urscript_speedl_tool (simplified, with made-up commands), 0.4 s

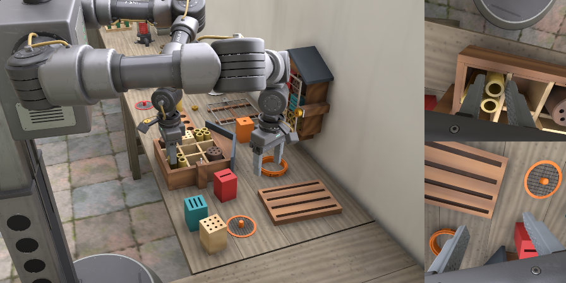R 153 638 875, 0 100 0, -73 0 -68, 74. L -128 696 998, 0 100 0, -33 0 94, 29. Base. Camera 1585, 0 54 84, 100 0 0

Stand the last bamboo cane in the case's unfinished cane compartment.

right: speedl(in_tool([0.000, 0.000, 0.000, 0.00, 0.00, 0.00]), a=5)
right: rq_move(83)
left: speedl(in_tool([-0.033, 0.104, -0.102, 0.00, 0.00, 0.00]), a=5)
left: rq_move(181)
set_base([0.000, 0.000, 0.000])
